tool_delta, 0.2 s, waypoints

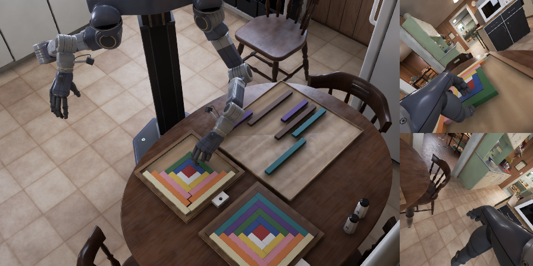R -556 1170 1152, 0 100 0, -28 0 -96, 96, tips 15 -12 123, 21 106 124, 4 106 125, -13 107 122, -28 104 102. L -66 1395 1037, -26 94 -24, 67 35 66, 29, tips 15 -25 124, 24 -68 126, 6 -69 125, -10 -40 65, -22 -39 59. Base. Camera 1434, -4 76 65, 100 5 0

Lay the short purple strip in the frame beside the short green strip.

R500500500 L499500482500500498503t500502500i499498500m500498500r500500500l500500500 B500500500
